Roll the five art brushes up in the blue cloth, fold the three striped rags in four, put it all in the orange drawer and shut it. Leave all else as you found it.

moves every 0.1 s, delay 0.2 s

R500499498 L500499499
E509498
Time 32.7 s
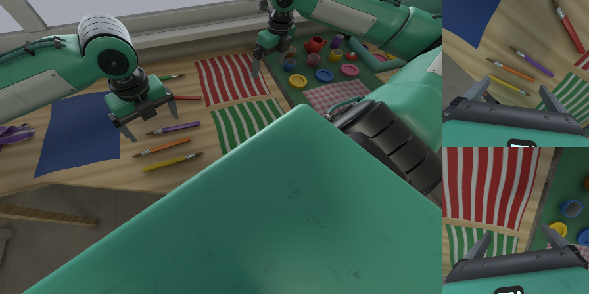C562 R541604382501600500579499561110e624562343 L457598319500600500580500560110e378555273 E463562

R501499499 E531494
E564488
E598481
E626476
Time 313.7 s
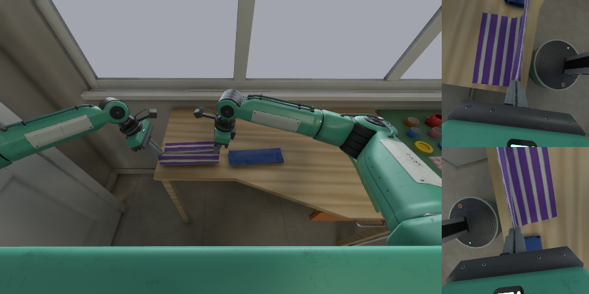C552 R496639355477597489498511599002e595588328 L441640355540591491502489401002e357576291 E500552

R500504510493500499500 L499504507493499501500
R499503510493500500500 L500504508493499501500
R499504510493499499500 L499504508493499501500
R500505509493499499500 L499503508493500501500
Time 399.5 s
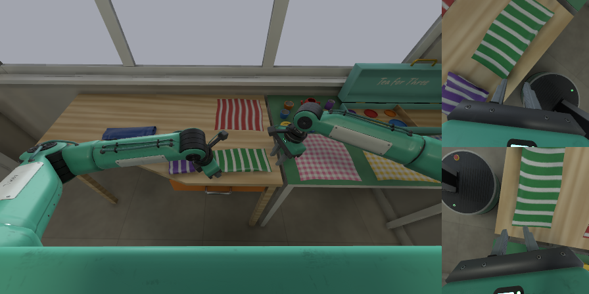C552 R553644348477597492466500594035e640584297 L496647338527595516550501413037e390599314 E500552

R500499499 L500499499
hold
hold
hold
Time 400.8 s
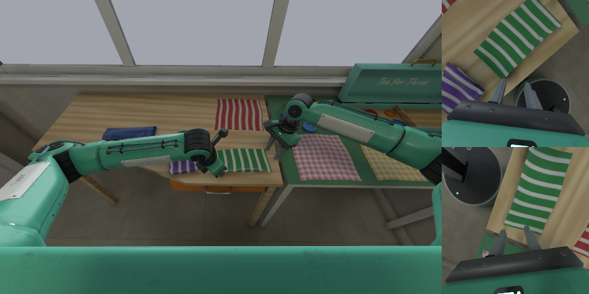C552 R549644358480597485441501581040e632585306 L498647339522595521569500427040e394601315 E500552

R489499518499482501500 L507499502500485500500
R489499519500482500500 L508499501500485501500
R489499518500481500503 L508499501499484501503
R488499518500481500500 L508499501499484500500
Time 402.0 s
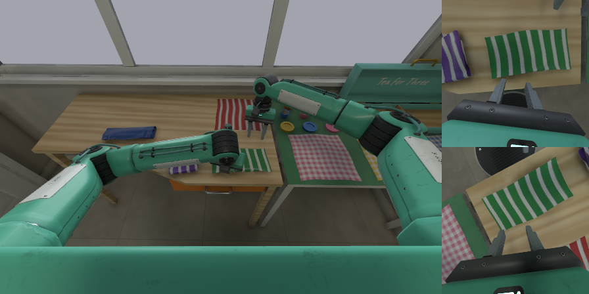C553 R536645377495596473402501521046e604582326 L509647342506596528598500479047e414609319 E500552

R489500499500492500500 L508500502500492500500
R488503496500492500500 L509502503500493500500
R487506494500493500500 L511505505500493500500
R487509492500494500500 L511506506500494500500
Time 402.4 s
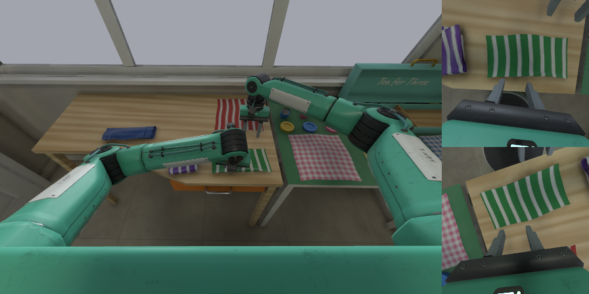C552 R531646377499596472400501507046e598582328 L513648344502596528600500492047e420611320 E500552

R486511491500494500500 L512508506500494500500
R487512490500494500500 L511509506500494500500
R487512489500494500500 L511510506500494500500
R488512488500495500500 L510509506500495500500
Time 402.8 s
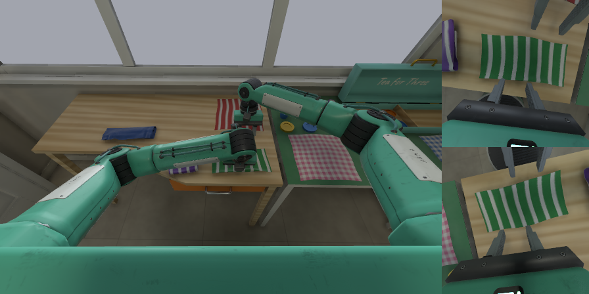C553 R525651374501596472400501498046e595585329 L518652347499596527600500502047e427613320 E500552

R490512489501496500500 L510508504501496499500
R491510491501497500500 L508508504501497499500
R493506493500498500500 L505506503500498500500
R495504495 L503503502
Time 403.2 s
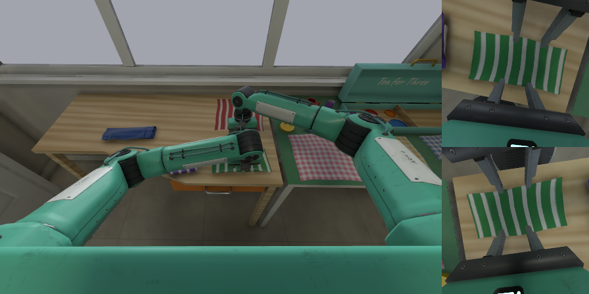C552 R522655370503596472400501493046e593588329 L521655349498596528600500507047e432614319 E500552

R498502497500499500500 L501501500500499500500
hold
hold
hold
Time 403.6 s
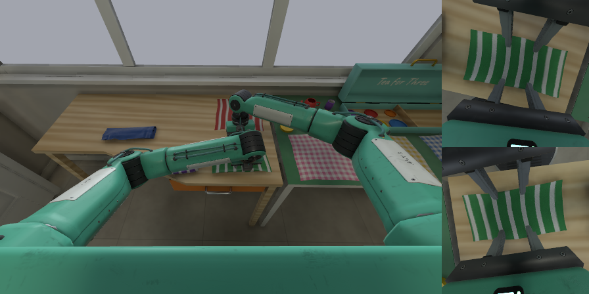C552 R521656369503596472400501491046e592589329 L522656350498596527600500508047e433615319 E500552

R499502500 L499501500
R499505500 L499504500
R500507499 L499507500
R500508499 L499508500
R500509500 L499509500
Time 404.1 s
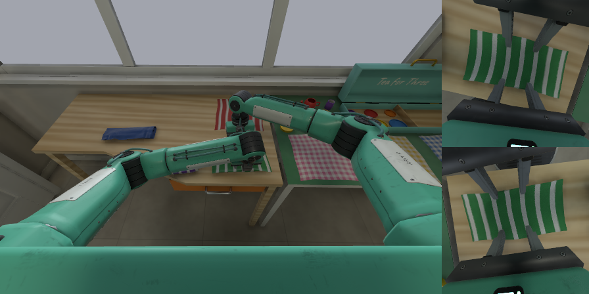C553 R521658369503596472400500491046e591590328 L522658350498596527600500508047e433615318 E500552

R500509500 L498509500
R500508500 L498507500e498500500
R500505499 L499504500
R500502499
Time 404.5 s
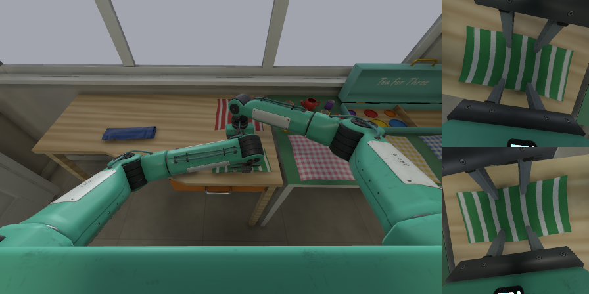C553 R521662370503596472400501492046e590591328 L522662350498596527600500508047e432616318 E500552

hold
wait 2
R499500499 L500500499
R499501499 L500501499
R500503499 L500502499
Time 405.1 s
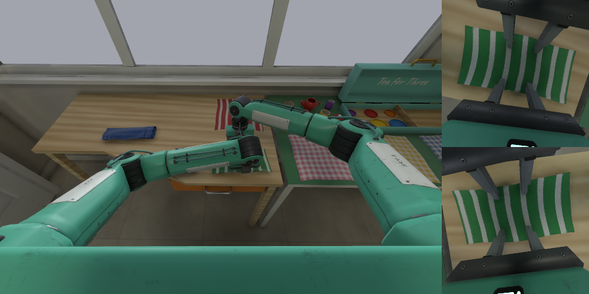C552 R521663370503596472400500491046e590592328 L522662351498596527600500508047e432616318 E500552

R500503499 L499503499
R500504499
L499502500
L499503500
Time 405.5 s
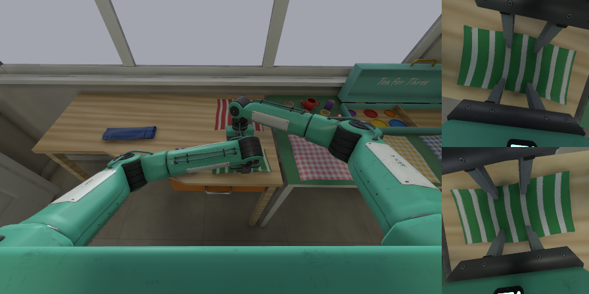C552 R521664370502596472400500491046e590592328 L522663351498596528600500508046e432616318 E500552

R500503499
hold
hold
R500503499500500499489 L499502499500500500490
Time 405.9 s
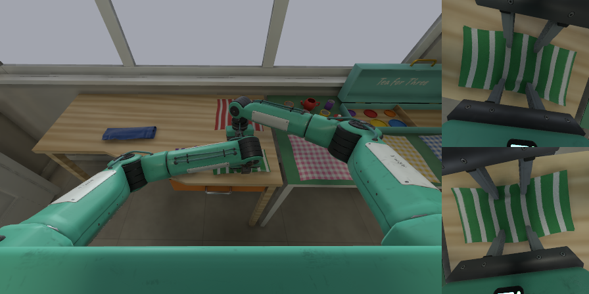C552 R521664370502596472400500491046e590592328 L522663351498596528600500508046e432616318 E500552

L499502499500500500490
L500502499500500499497
R501502499 L500503499
R501502499500500499490 L500503499500500500490
R501503499500500499490 L500503499500500500490
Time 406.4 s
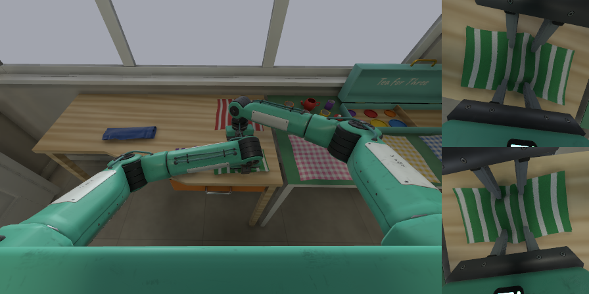C552 R521664370502596472400500491035e590592328 L522663351498596528600500508036e432617318 E500552

R501503499500500500497 L500503499500500500497
hold
hold
hold
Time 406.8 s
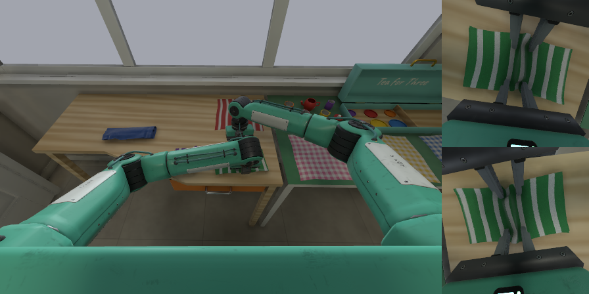C552 R521664370502596472400499491023e590592328 L522663351497596528600500508024e433617318 E500552

R501502499500501499489 L500503499499500499490
R501503499 L500503499499500499490
L500503499500500500496
hold
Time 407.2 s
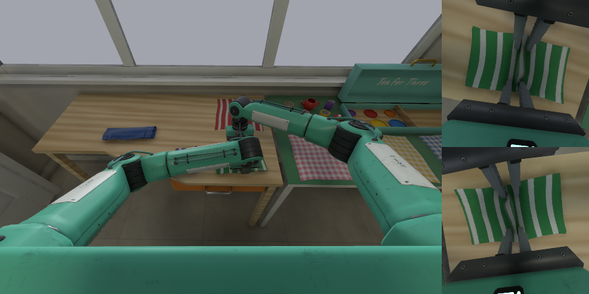C552 R521664370502596472400500492012e590592328 L522663351498596528600500508015e432617318 E500552

R501503499500500499494 L500503499500500500494
R501503499500500499494 L500503499499500499494
R501503499500500499495
R501503499500500500495 L500503499500500500500
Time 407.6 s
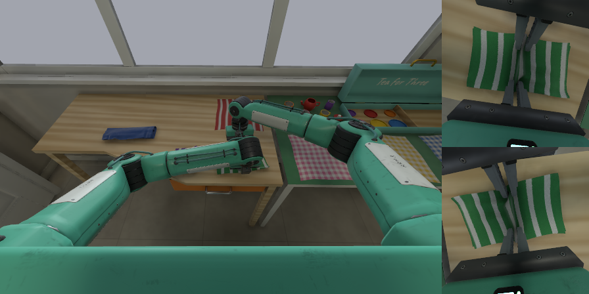C552 R521664370502596472400500491009e590592328 L522663351498596528600500508008e432617318 E500552

R501503499500500500495
hold
hold
hold
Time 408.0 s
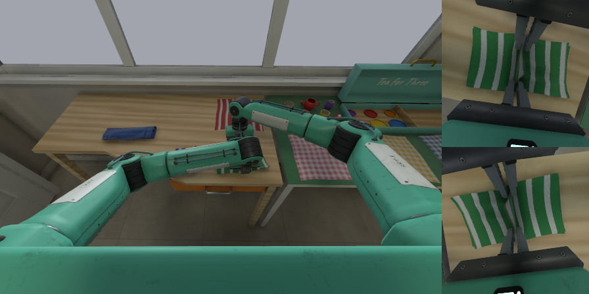C552 R521664370502596472400500491008e590592328 L522663351498596528600500508008e432617318 E500552

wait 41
L499504499
hold
hold
hold
hold
R501502499 L499503499
R501501499 L499502499
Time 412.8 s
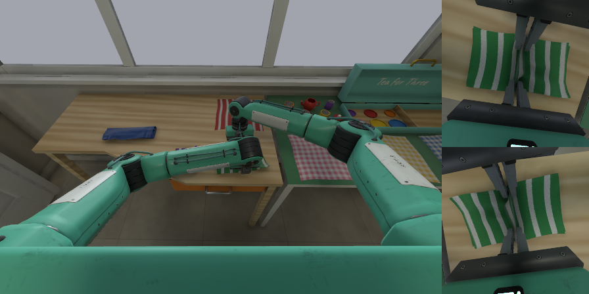C552 R521664370502596472400500491008e590592328 L522663351498596528600500508007e432617318 E500552

R501500499 L500501499
R501499499 L500500499
R501497499 L500499499500500500490
R500496499 L499497499
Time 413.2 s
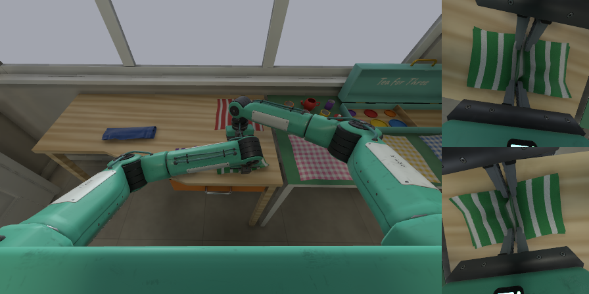C552 R521664370502596472400500491008e590592328 L522663351498596528600500508005e432617317 E500552

R500494499 L499495499
R500493499 L499493499
R500492499 L500492499
R499491499 L500491500
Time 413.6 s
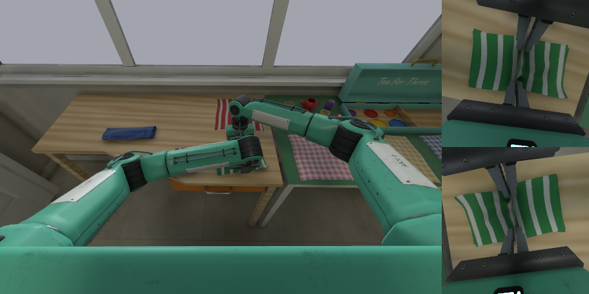C553 R521662370502596472400500492008e591591328 L521662350498596528600500508002e432616318 E500552

R499489499 L500489500500501500500
R499488500500501500500 L499488500
R500487500 L499487500
R500487500 L499487499
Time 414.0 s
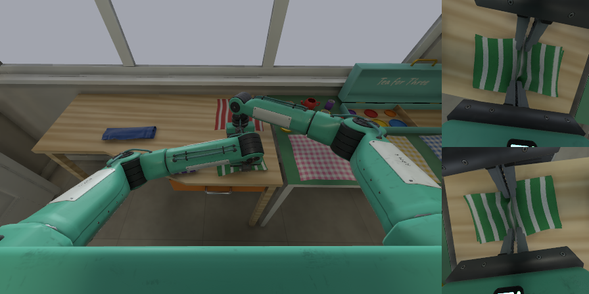C553 R521658370502596472400500492008e591590328 L521658351498596528600500507002e432615319 E500552

R500487499 L500487499500501500500
R499486499500501500500 L499486500
R499485499 L499486500500501500500
R500486500500501500500 L499486500500501500500
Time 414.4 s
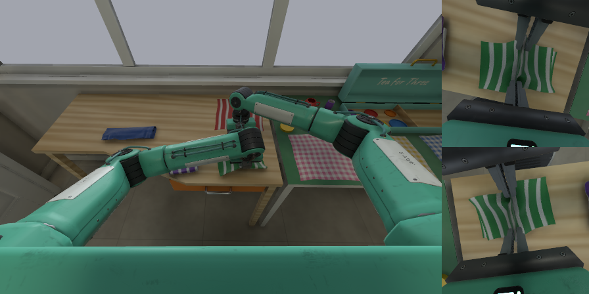C553 R521653370502596472400500493008e592588329 L521652351498596528600500506002e432613320 E500552

R500486500500501500500 L499486500500501500500
R500486500500502500500 L499486500500501500500e499492505
R500486500 L499487500500502500500e499492505
R500488499500501499500 L499488500e499493504
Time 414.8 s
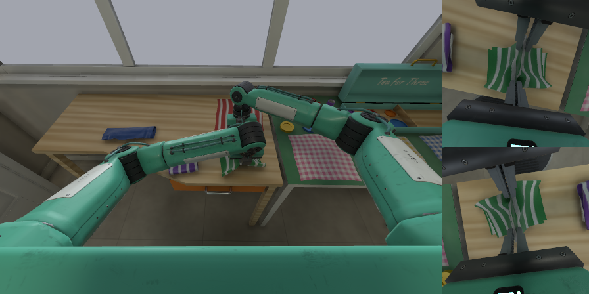C553 R521647370501596472400500495008e593586329 L521647351499596528600500505002e432611321 E500552

R500489499500501499500 L499489500500501500500
R500490500500502500500 L499490500500501500500
R500491500 L499491500500502500500
R500492500500502500500 L499492500500502500500
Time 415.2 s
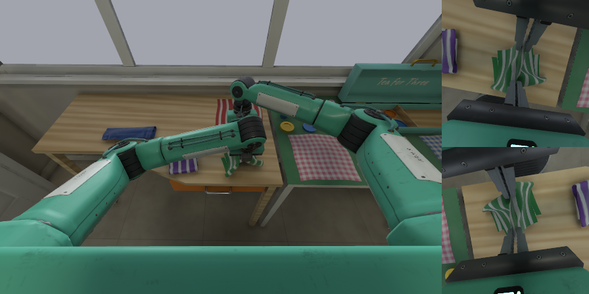C553 R521643370501596472400501497008e594584330 L521642352499596528600500503002e432608323 E500552

R501494501500503500500 L499494501500503500500
R502495501500504500500 L499495502500504500500
R503495502501505500500 L499495503500505500500
R504495503501507500500 L499495503500507499500
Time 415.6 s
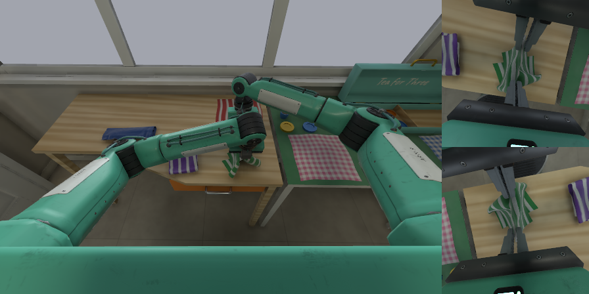C553 R522640371500596472400500502008e595583329 L521640352500596527600500498002e431607324 E500552

R505495503500509500500 L499495504500509499500
R506496504500511500500 L500496505500511500500
R507495505500512500500e506496499 L500496506501513500500
R509495505500513500500 L500496507501514500500
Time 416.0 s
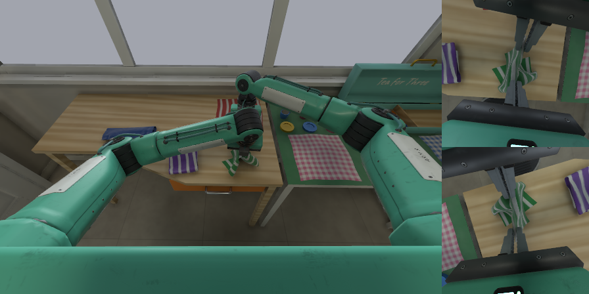C553 R524639373497596472401500514007e597583329 L521638354504596527599500486002e429605325 E500552

R509495505500515500500 L499495508500515500500
R510496505501516500500 L500495509500516500500
R511496506501517500500 L500496510500517499500
R511496505500518500500 L500496511500517499500
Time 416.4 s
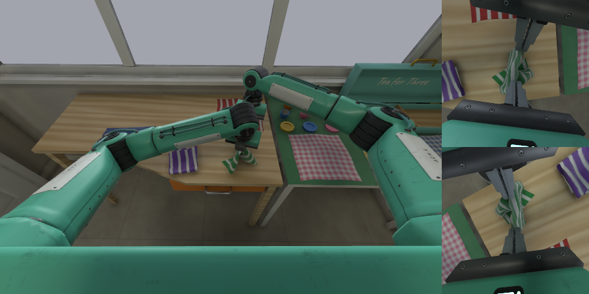C553 R529637376490596474407500537003e601581327 L521636358511596526593500462002e426602326 E500552

R510496505500518500500 L500496512500518500500
R511496505500519500500 L501496513501519500500e495488505
R511496505501519500500 L501496513501519500500
R511496505501520500500 L501496514500520500500
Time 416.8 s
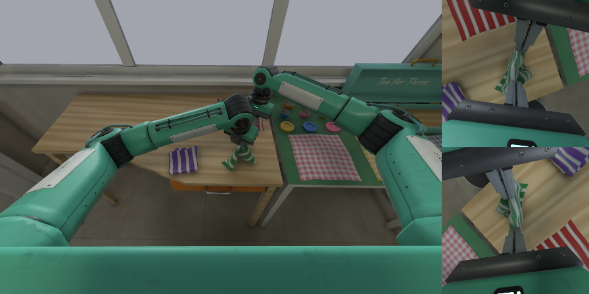C553 R533635379484596478420500560003e606582325 L521635364517596522580500439002e424598327 E500552

R510496504500519500500 L502497513500520500500
R511497504500519500500 L502497514500519499500
R510497504500519500500e511500493 L502496514500519499500
R509496504501519501500e511498494 L502496514500519500500
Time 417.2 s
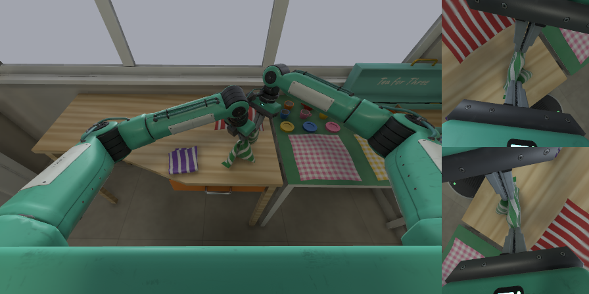C553 R538634381478596483440500580003e612582322 L522634370523596516560499420002e423594329 E500552

R508496503501518500500 L503497513501518500500
R508497503500518500500 L503497513501518500500
R507497502500517500500 L503497513501517500500
R507497502500516500500 L503497513500516500500
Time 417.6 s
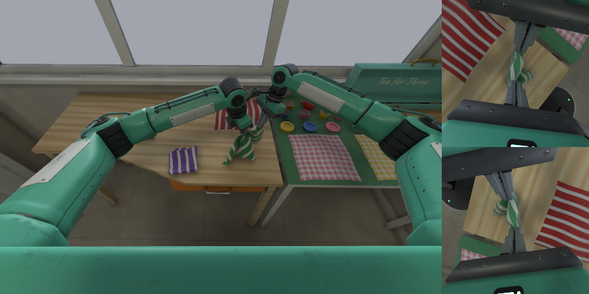C553 R542633383474596490463500593003e617582319 L523633376526596510536499407002e425591330 E500552

R506498502500515500500 L503498512500515500500
R504498502501513500500 L503498510500513500500
R504498501501512500500 L503498509501511500500
R503497501500510500500 L503498508501511499500
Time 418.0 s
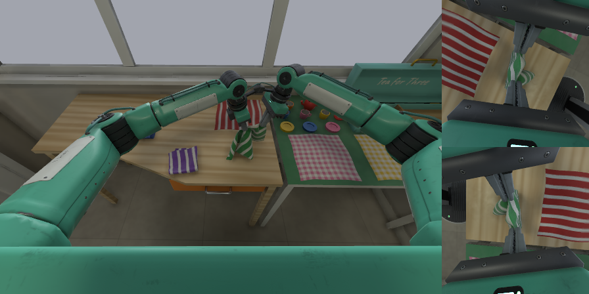C553 R544633384473596495481500598003e620582317 L525633381528596504519499402002e430589332 E500552

R502498500500509500500 L502498506500509499500
R501498500500507500500 L501499505500507500500
R501499500500505500500 L500499503500505500500
R501499500500503500500 L500498501501503500500
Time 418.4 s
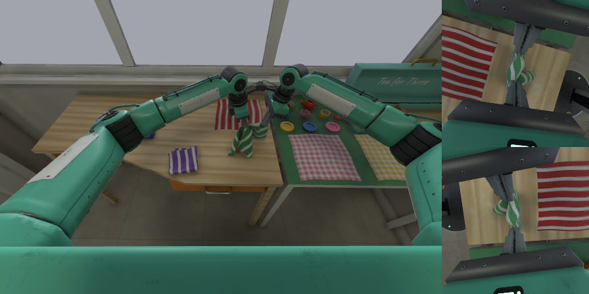C553 R545632384472596499495500600003e622583315 L526633384528596500504499400002e433588332 E500552

R500499499
L499499499500501500500
L499499499
hold
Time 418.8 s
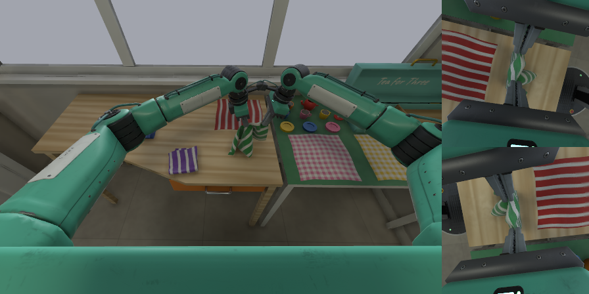C553 R546632384472596500497500600003e622583315 L526633385529596500502499400002e434587332 E500552

hold
hold
hold
hold
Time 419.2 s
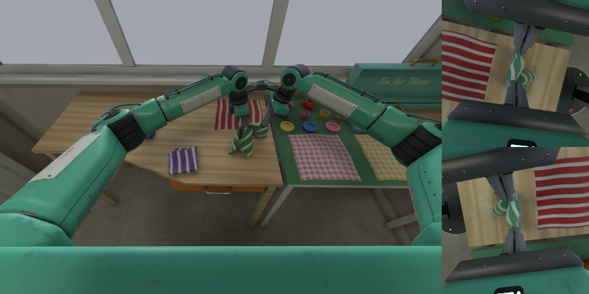C553 R546632384472596500497500600003e622583315 L526632385529596500502499400002e434587332 E500552

hold
L499499499500500500510
L499499499500500500506
hold
hold
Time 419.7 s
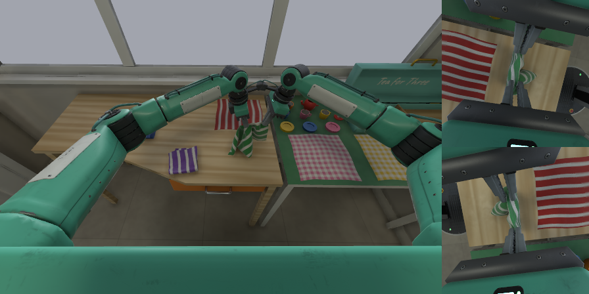C553 R546632384472596500497500600003e622583315 L526632385528596500502499400006e434587332 E500552

L499499499500500500507
hold
L499498499
hold
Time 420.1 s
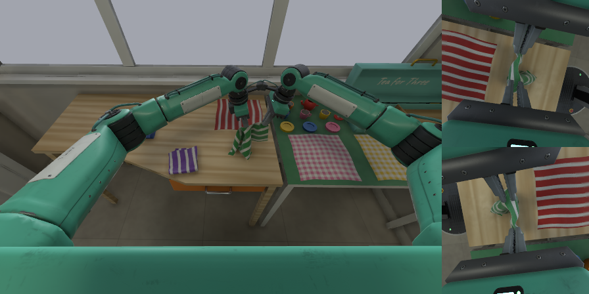C553 R546632384472596500497500600003e622583315 L526633385528596500502499400014e434587332 E500552

L499498499500500500506
hold
L499498499500500500507
hold
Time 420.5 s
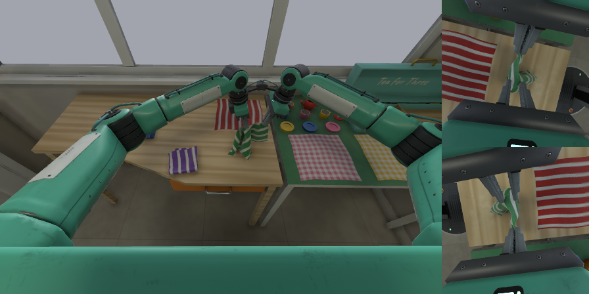C553 R546632384472596500497500600003e622583315 L526632385528596499502499400026e434587333 E500552

L499497499
L498496498
R500497499 L497494498501500500505
R500496499 L495492498
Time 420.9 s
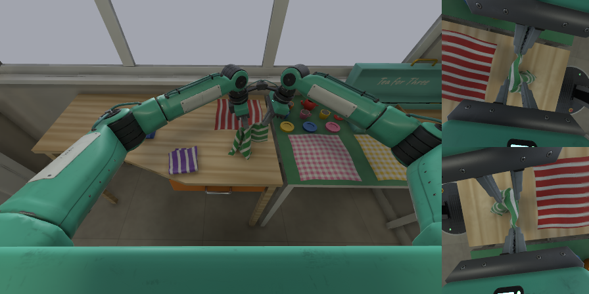C553 R546632384472596499497500600003e622583315 L526631385528596499502499400027e434587333 E500552

R501495499 L493490497500500500503
R501494499 L492489497
R501493499 L491488497500500499503
R500493499 L490488496
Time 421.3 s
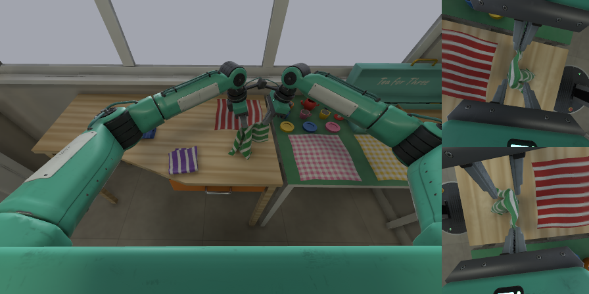C553 R546631384472596500497500600003e622582315 L524628384528596500502499400035e431586333 E500552

R500493499 L489488495500500500503
R500492499 L490489495
R500492499 L490491496e492494501
R499492499500501500500 L491493496
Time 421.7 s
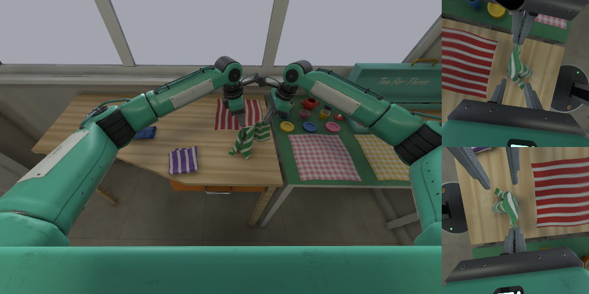C553 R547628384472596500497500600003e623581315 L520623383528596500502499400041e427584333 E500552

R498491499500502500500 L492493495500499499500
R498491499501503500500 L492494494
R498490499501504500500e501494501 L491494493501498498500
R498490499501506501500 L491494493501498497500
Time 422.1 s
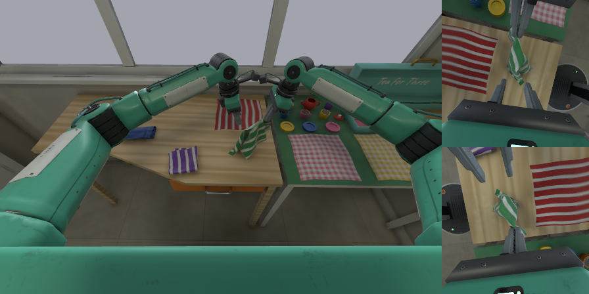C553 R547625384472596501500499600003e623580315 L517621381529596500503499400041e423583332 E500552

R497489499501507501500 L490494493501498497500
R497489499501508501500 L491495492501497496500
R497488499501510501500 L490495491502497496500
R497487499501511501500 L490495490502496495500
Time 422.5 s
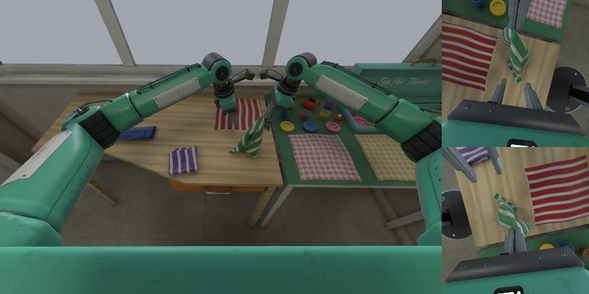C553 R546621385471596504509498600003e624578314 L514619378533594503507501400041e416585331 E500552

R496486499502512501500 L491494490502496494500
R495486499502513501500 L490495490502495494500
R495487499502514501500 L490495490502495494500
R495487500502515501500 L490495490502495494500
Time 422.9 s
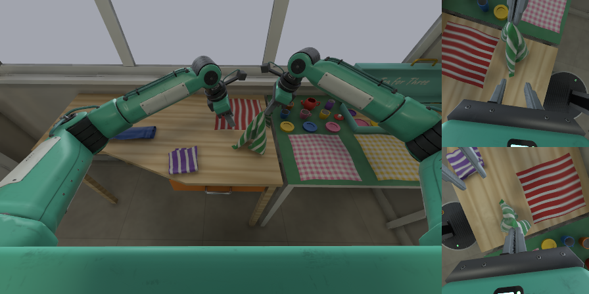C553 R544615385471595512528496596003e626576314 L509617374541591509514504401041e408588327 E500552

R496486499502515502500 L490495489502495493500
R496485499502515502500 L490495488503495493500
R495485499502515502500 L491495489503495493500
R496490500502510501500 L494497492
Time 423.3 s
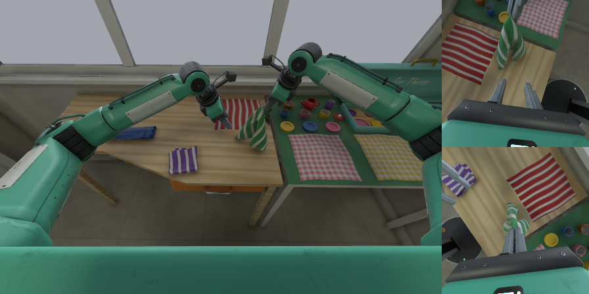C553 R543610385473594521549495587003e627575313 L505615370548586516522506403041e399591323 E500552

R498496499501504500500
hold
L501499500500500500500
R500499499 L500499499
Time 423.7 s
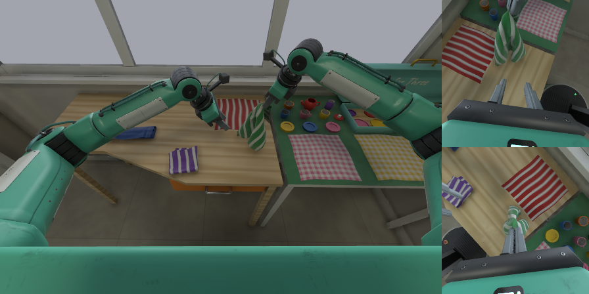C552 R542609385474594524554494584003e627575314 L505615369550585517524506403041e396593321 E500552

hold
hold
R498493499501507501500 L496498495501497497500
R496488499502514501500 L492496490502495493500
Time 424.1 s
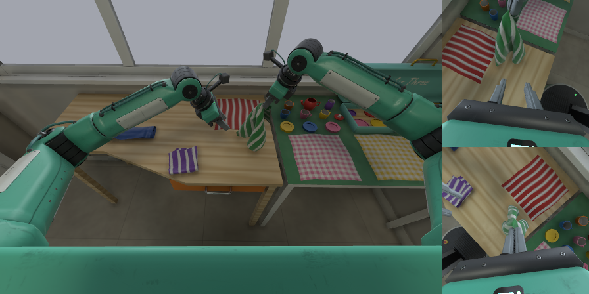C553 R542609385474593524555494583003e627575314 L505615369550585518524506403041e396593321 E500552

R494484499502518501500e497493504 L489495488503494492500
R494484499502518502500 L490495488504494492500
R495485499502518502500 L491496488503494492500
R495485499503518502500 L491497488503494492500
